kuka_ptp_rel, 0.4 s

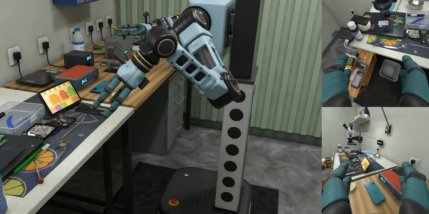R joints 45 79 -66 129 22 10 132, 461 -103 1001, 53 84 -7, 84 -53 10, 112, tips 19 -66 131, 19 66 131, -19 66 131, -19 -66 131. L joints -43 30 95 115 -106 90 -116, 191 659 993, 61 30 -73, 33 -94 -11, 112, tips 19 66 131, 19 -66 131, -19 -66 131, -19 66 131. Torso joints 637. Camera -221 1430 1363, 29 -87 -41, -95 -32 1

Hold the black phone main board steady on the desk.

R: PTP_REL {A1 6.04, A2 -0.59, A3 -6.00, A4 1.31, A5 -4.21, A6 -3.05, A7 4.34}
R: GRIP(91.7)
R: SET_thumb({thumb_x 0.0, thumb_y 12.0, thumb_z 0.0})
R: SET_index({index_x 0.0, index_y -12.0, index_z 0.0})
R: SET_middle({middle_x 0.0, middle_y -12.0, middle_z 0.0})
R: SET_ring({ring_x 0.0, ring_y 12.0, ring_z 0.0})
L: PTP_REL {A1 0.35, A2 0.27, A3 -2.09, A4 0.40, A5 -1.46, A6 -1.38, A7 1.46}
L: GRIP(92.1)
L: SET_thumb({thumb_x 0.0, thumb_y -12.0, thumb_z 0.0})
L: SET_index({index_x 0.0, index_y 12.0, index_z 0.0})
L: SET_middle({middle_x 0.0, middle_y 12.0, middle_z 0.0})
L: SET_ring({ring_x 0.0, ring_y -12.0, ring_z 0.0})
